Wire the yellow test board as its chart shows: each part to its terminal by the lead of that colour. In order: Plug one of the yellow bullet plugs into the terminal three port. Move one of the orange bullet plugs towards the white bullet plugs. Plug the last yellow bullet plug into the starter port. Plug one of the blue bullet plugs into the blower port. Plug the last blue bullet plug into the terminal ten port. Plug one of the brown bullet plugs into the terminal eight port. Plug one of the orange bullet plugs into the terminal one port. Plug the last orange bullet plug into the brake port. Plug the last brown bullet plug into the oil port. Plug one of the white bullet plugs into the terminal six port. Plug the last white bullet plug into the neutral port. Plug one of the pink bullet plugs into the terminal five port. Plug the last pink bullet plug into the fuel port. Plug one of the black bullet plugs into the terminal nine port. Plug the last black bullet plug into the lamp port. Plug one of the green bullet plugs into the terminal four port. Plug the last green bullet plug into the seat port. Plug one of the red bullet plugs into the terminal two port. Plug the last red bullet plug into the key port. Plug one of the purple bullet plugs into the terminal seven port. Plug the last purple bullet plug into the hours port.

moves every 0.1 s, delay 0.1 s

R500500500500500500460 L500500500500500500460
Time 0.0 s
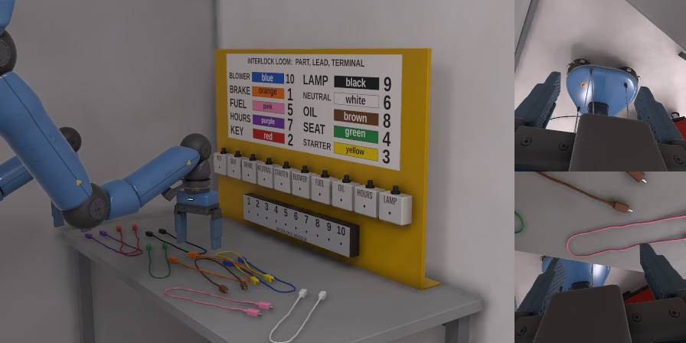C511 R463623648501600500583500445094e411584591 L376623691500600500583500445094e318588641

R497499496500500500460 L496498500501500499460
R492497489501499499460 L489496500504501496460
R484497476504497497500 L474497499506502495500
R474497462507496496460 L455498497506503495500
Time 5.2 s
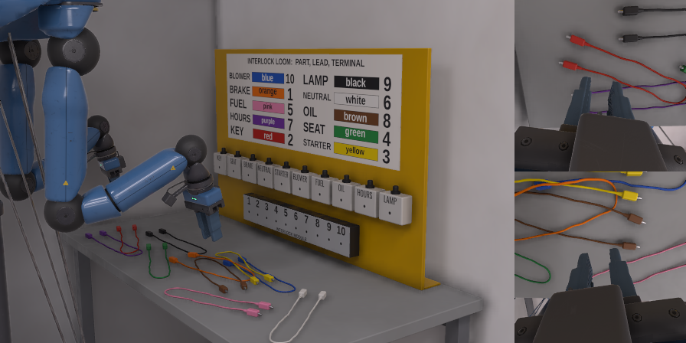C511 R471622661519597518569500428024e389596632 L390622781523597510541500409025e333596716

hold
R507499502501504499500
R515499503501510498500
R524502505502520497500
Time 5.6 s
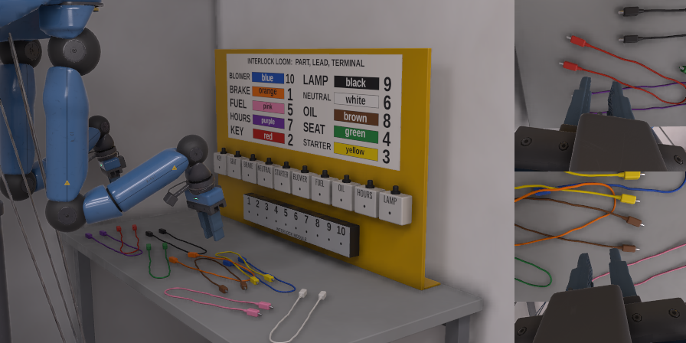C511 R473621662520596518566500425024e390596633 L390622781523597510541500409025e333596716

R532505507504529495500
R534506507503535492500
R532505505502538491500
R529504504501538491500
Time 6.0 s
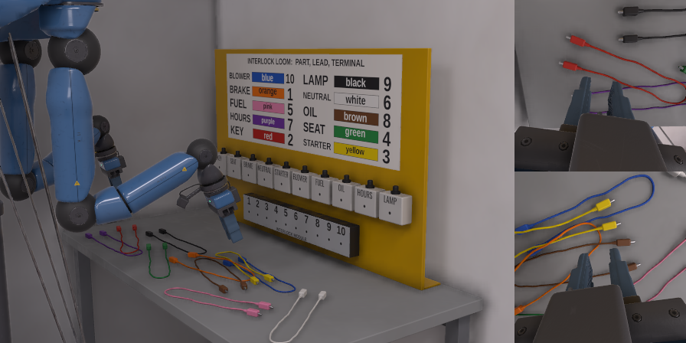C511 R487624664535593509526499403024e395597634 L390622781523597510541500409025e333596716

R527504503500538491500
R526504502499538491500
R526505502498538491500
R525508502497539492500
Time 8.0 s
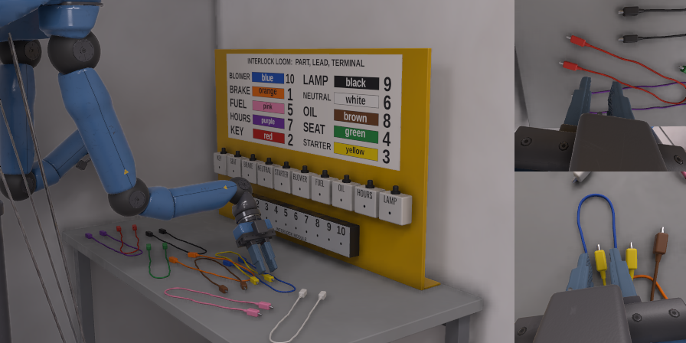C511 R505647668533579448416500446024e422592652 L390622781523597510541500409025e333596716

R500505500
hold
hold
hold
hold
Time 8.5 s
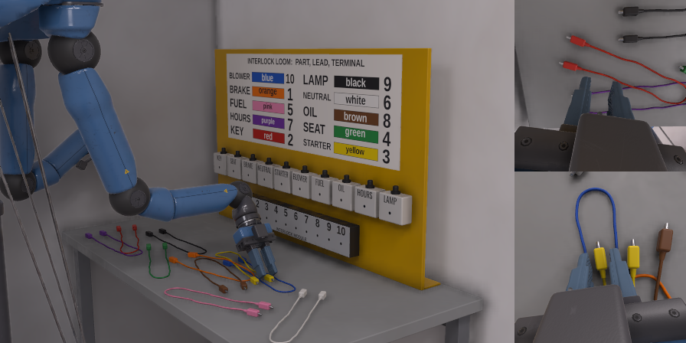C511 R505649668533579448416500446024e422592652 L390622781523597510541500409025e333596716

hold
R500499499
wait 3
R499500500501500500476
hold
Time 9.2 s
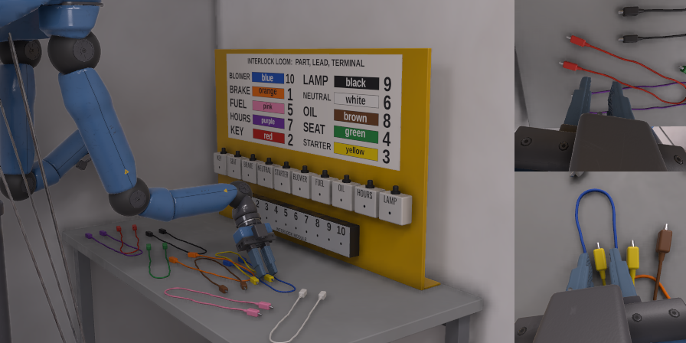C511 R505649668533579448416500446024e422592652 L390622781523597510541500409025e333596716

hold
hold
hold
hold
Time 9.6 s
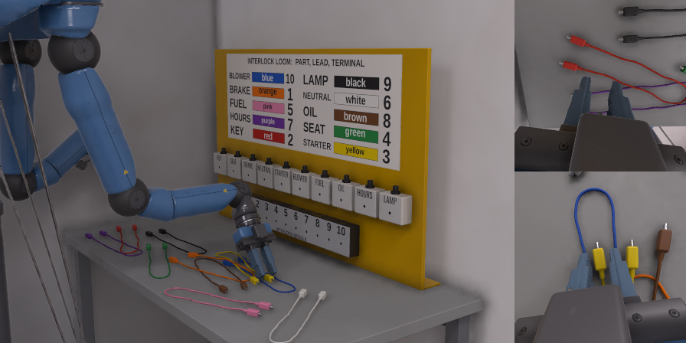C511 R505649668533579449416500446021e422592651 L390622781523597510541500409025e333596716

hold
hold
R500495500
R500486500
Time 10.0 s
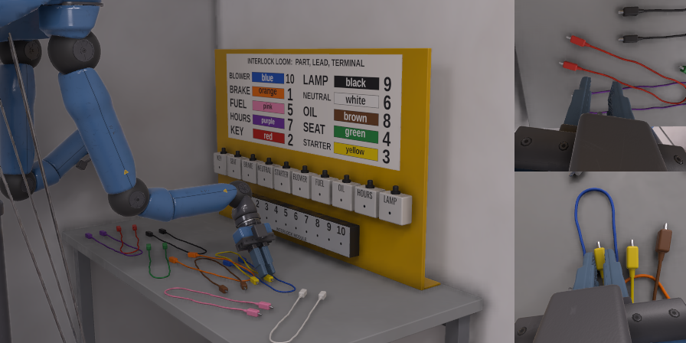C511 R505649668533579449416500446013e422592651 L390622781523597510541500409025e333596716

R501470500500498500500
R501453500499494500500
R498449511499489500500
R493459531500482500500
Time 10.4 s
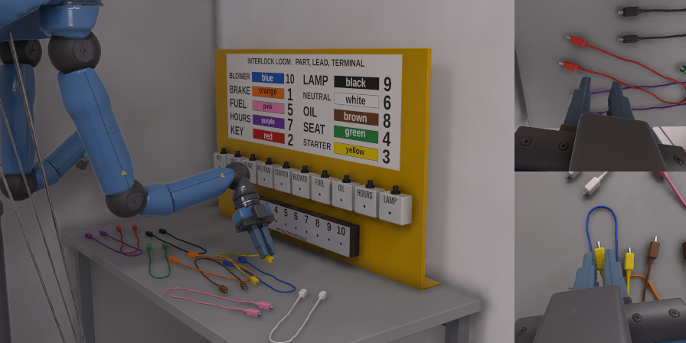C511 R506633669537579451419500441013e420593650 L390622781523597510541500409025e333596716

R489474547500476500500
R486489557499472500500
R485498561500469500500
R486502561501467500500
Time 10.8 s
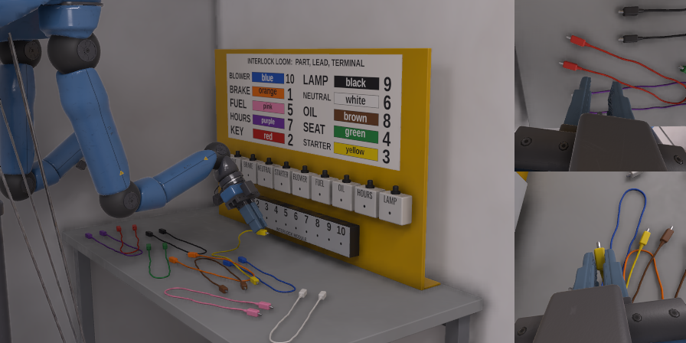C511 R500624690552579467447500415013e416593652 L390622781523597510541500409025e333596716

R485503560501466500500
R484503560501466500500
R483502561501466501500
R483502562500466501500
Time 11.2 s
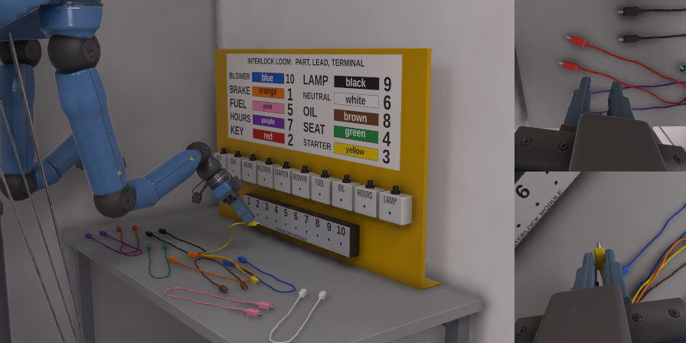C511 R493625717561579497496500400013e413594654 L390622781523597510541500409025e333596716

R485504563500468500500
R488506564501471500500
R500511559501475501500
R519518549501479501500
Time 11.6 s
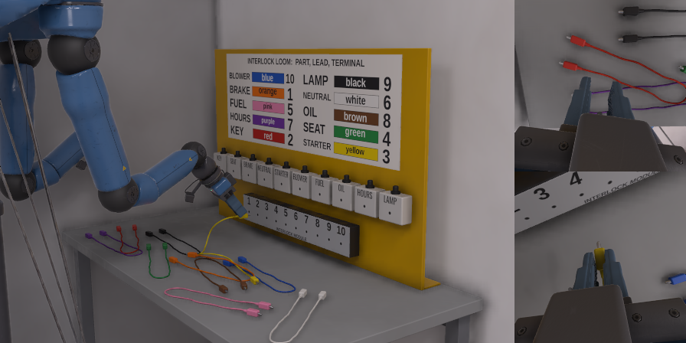C511 R487627744556579524541499409013e414592660 L390622781523597510541500409025e333596716

R529520534501486500500
R525515520
R516508509
R507503502
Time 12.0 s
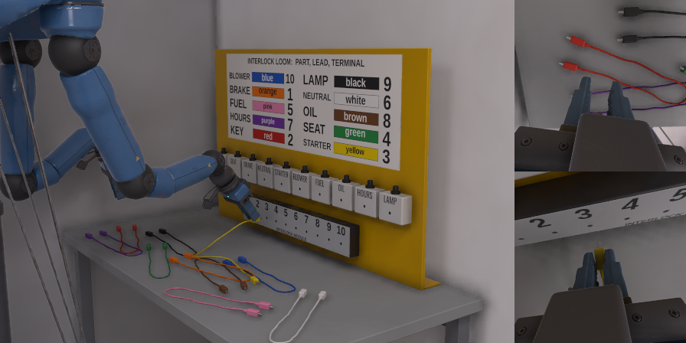C511 R497634758551579534555500417013e423586671 L391622781523597510541500409025e333596716

hold
hold
hold
R501500505500499501500
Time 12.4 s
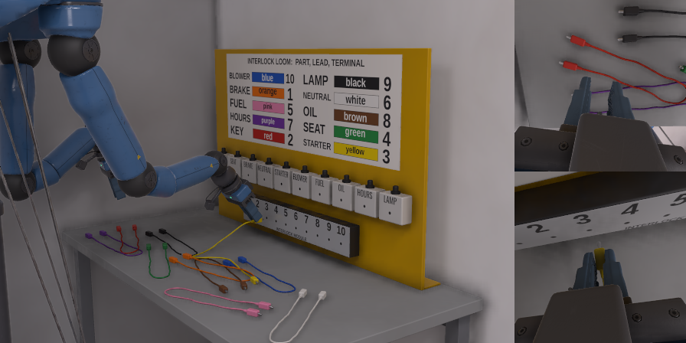C511 R498634758551579534555500417013e424585672 L390622781523597510541500409025e333596716

R502500510
R503499509
R504499505
R506499504
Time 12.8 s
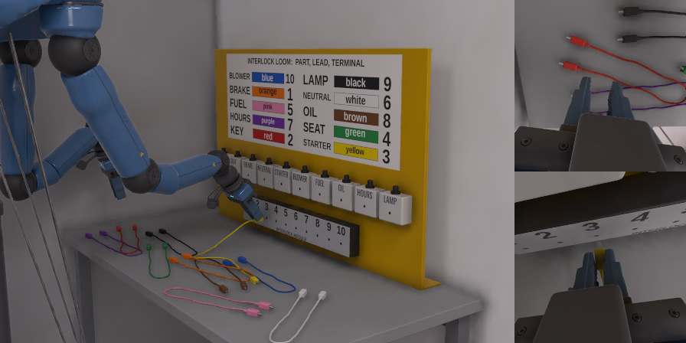C511 R499634761550579534556500417013e425583674 L390622781523597510541500409025e333596716

R508499505
R510499506
R512500507
R512499507
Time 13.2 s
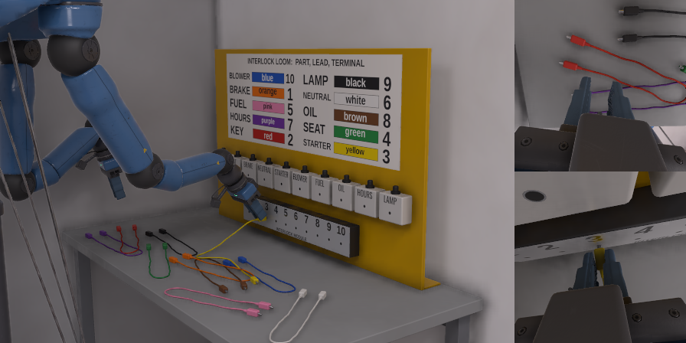C511 R502634763550580534556500417013e428581677 L390622781523597510541500409025e333596716

R512499507
hold
R510499506
R505499502
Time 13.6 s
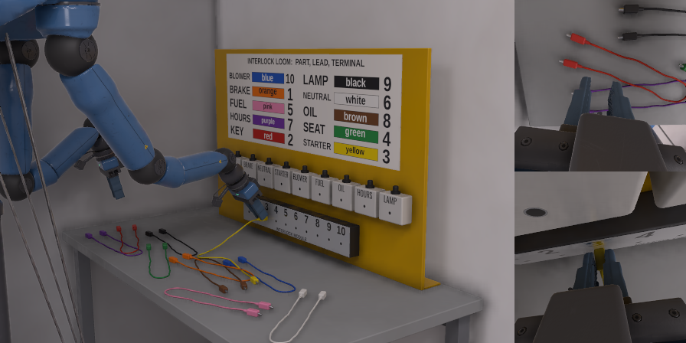C511 R503634764549581533556500417013e430579679 L389621781524597511541500409025e333596716

R501499499
R500499499
R500499499
hold
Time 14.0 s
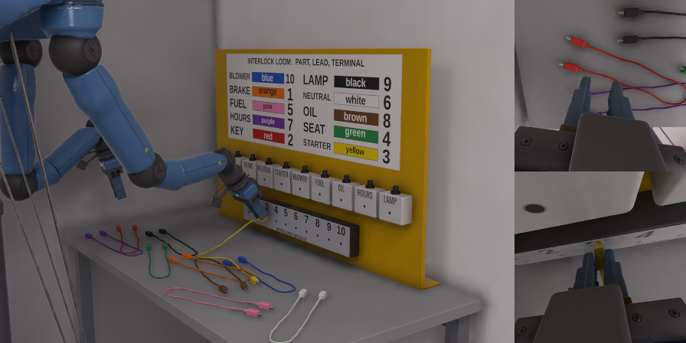C511 R503634764550580534556501417013e429581678 L391622782523597510541500409025e333596716

hold
R501499499500500499511
hold
R500499499
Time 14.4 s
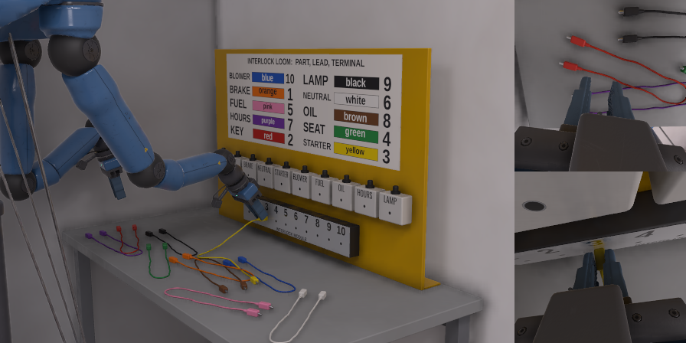C511 R503635764550580534556500417013e429581678 L390622781523597510541500409025e333596716

hold
hold
hold
R499499499
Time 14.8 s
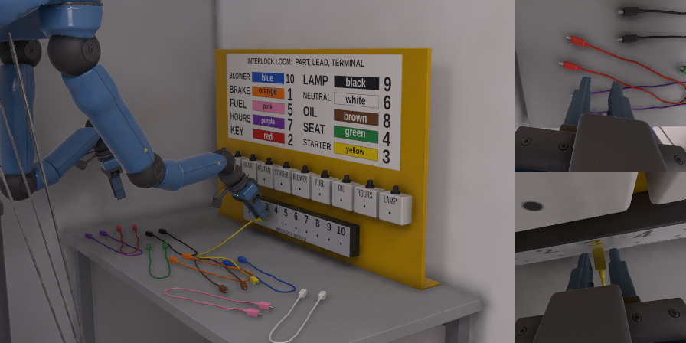C511 R503634763550579534556500417024e428581678 L390622781523597510541500409025e333596716

R493495496
R485490491500499500500
R473481483500492501500
R462476476499484501500
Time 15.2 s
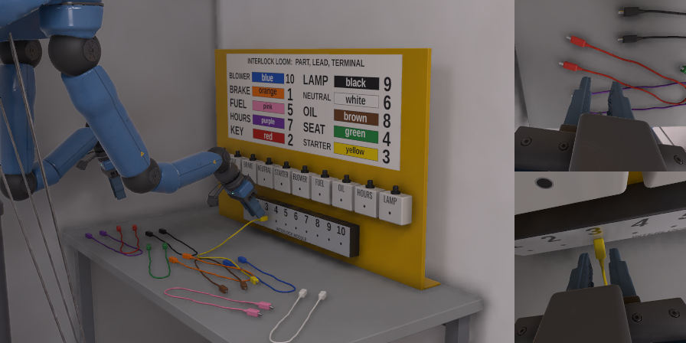C511 R498631761550579535558500418024e426583675 L391622781523597510541500409025e333596716

R459481472499475501500
R460490471498467502500
R463497471498462502500
R465501472498461502500
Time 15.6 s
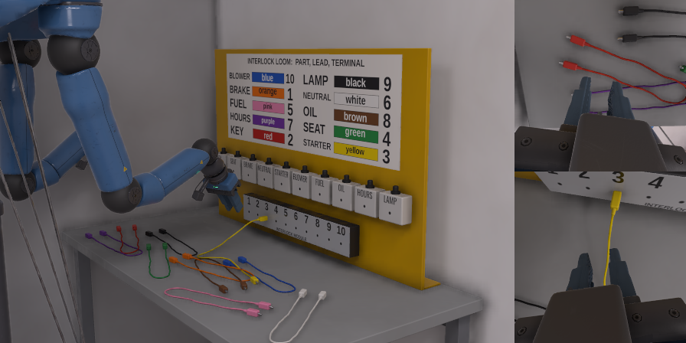C511 R480624748530581550586500449024e416592658 L390622781523597510541500409025e333596716

R467503472498460501500
R467503471497460500500
R467502470497460500500
R467502469497460500500
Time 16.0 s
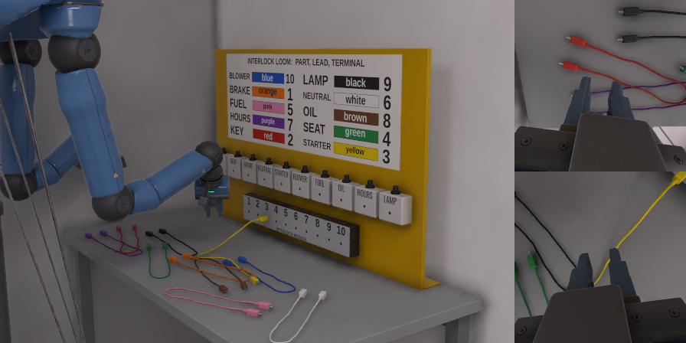C511 R466625735497584554600499506024e413595649 L390622781523597510541500409025e333596716

R466504467497460500500
R466509466498461500500
R473523472498466500500
R482535480498472499500
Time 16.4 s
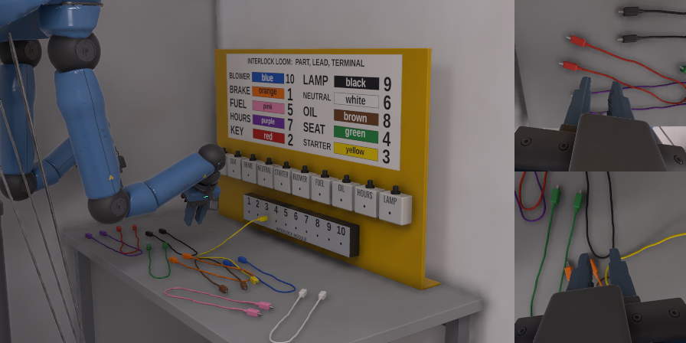C511 R451629721470586541580500560024e411595645 L390622781523597510541500409025e333596716

R491534489499482499500
R497525497
R500513500
R500503500500500500500
